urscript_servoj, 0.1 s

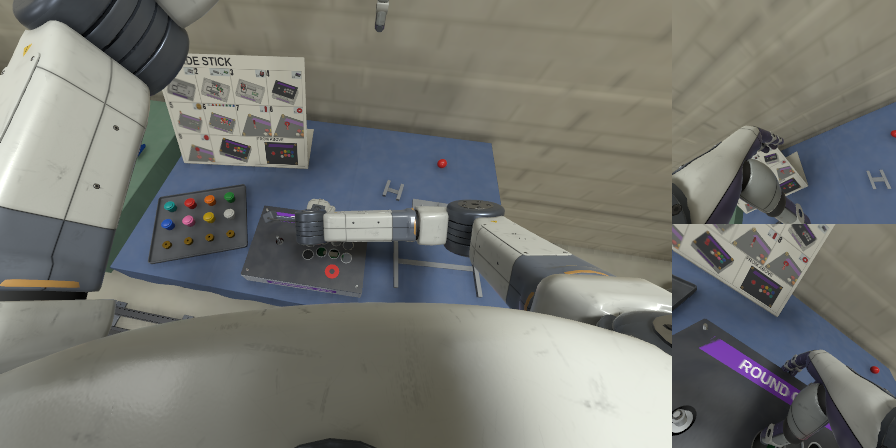R joints 47 12 -91 94 10 -85 102, 471 45 65, 2 7 -100, 98 -20 0, 82, tips 15 -1 125, 23 96 126, 6 96 125, -10 43 56, -22 42 51. L joints 102 -2 -70 66 58 -97 62, 620 -94 542, 0 0 -100, -100 0 0, 96, tips 15 12 123, 21 -106 124, 4 -106 125, -13 -107 122, -28 -104 102. Torso joints 776. Base. Head -3 62. Camera 115 -3 728, 47 -2 -88, -5 -100 0
servoj([0.8284, 0.2100, -1.5936, 1.6344, 0.1736, -1.4853, 1.7744]) # right
rq_move(38) # right
set_thumb([0.015, -0.001, 0.125]) # right
set_index([0.023, 0.096, 0.126]) # right
set_middle([0.006, 0.096, 0.125]) # right
set_ring([-0.010, 0.043, 0.056]) # right
set_little([-0.022, 0.042, 0.051]) # right
servoj([1.7792, -0.0371, -1.2205, 1.1519, 1.0206, -1.6975, 1.0762]) # left
rq_move(0) # left
set_thumb([0.015, 0.012, 0.123]) # left
set_index([0.021, -0.106, 0.124]) # left
set_middle([0.004, -0.106, 0.125]) # left
set_ring([-0.013, -0.107, 0.122]) # left
set_little([-0.028, -0.104, 0.102]) # left
set_torso([0.776])
set_base([0.000, 0.000, 0.0000])
set_head([-0.0504, 1.0805])

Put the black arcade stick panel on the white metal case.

servoj([0.8270, 0.2102, -1.5941, 1.6367, 0.1720, -1.4872, 1.7756]) # right
rq_move(77) # right
set_thumb([0.016, 0.017, 0.125]) # right
set_index([0.023, 0.087, 0.127]) # right
set_middle([0.006, 0.086, 0.126]) # right
set_ring([-0.010, 0.043, 0.055]) # right
set_little([-0.021, 0.041, 0.051]) # right
servoj([1.7793, -0.0365, -1.2204, 1.1541, 1.0206, -1.6984, 1.0775]) # left
